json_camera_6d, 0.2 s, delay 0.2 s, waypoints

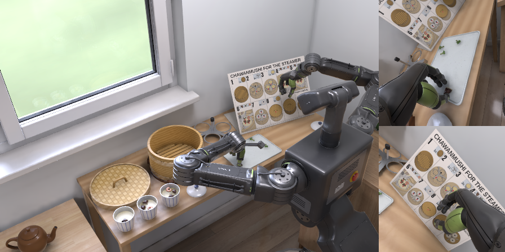R 457 -154 1956, 5 81 59, -63 -44 65, 21, tips 16 29 125, 23 65 125, 6 65 125, -10 40 66, -22 39 59. L 222 152 1836, 5 80 60, -16 60 -78, 22, tips 15 -28 124, 24 -65 125, 7 -66 126, -10 -41 66, -22 -39 59. Base. Camera 1263, -5 -80 -60
{"right": {"position": [0.457, -0.154, 1.956], "rotation": [-0.778, 0.401, -0.483, -0.626, -0.436, 0.646], "gripper": 0.021, "thumb": [0.016, 0.029, 0.125], "index": [0.023, 0.065, 0.125], "middle": [0.006, 0.065, 0.125], "ring": [-0.010, 0.040, 0.066], "little": [-0.022, 0.039, 0.059]}, "left": {"position": [0.222, 0.152, 1.836], "rotation": [0.986, 0.057, -0.157, -0.159, 0.602, -0.782], "gripper": 0.022, "thumb": [0.015, -0.028, 0.124], "index": [0.024, -0.065, 0.125], "middle": [0.007, -0.066, 0.126], "ring": [-0.010, -0.041, 0.066], "little": [-0.022, -0.039, 0.059]}, "base": [0.000, 0.000, 0.000]}

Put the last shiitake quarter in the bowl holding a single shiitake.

{"right": {"position": [0.456, -0.154, 1.954], "rotation": [-0.778, 0.401, -0.483, -0.626, -0.437, 0.646], "gripper": 0.022, "thumb": [0.015, 0.029, 0.125], "index": [0.023, 0.066, 0.126], "middle": [0.006, 0.065, 0.125], "ring": [-0.010, 0.040, 0.066], "little": [-0.021, 0.039, 0.059]}, "left": {"position": [0.222, 0.162, 1.843], "rotation": [0.985, 0.065, -0.160, -0.167, 0.595, -0.786], "gripper": 0.000, "thumb": [0.015, -0.036, 0.125], "index": [0.024, -0.058, 0.125], "middle": [0.006, -0.058, 0.125], "ring": [-0.010, -0.041, 0.065], "little": [-0.021, -0.039, 0.059]}, "base": [0.000, 0.000, 0.000]}
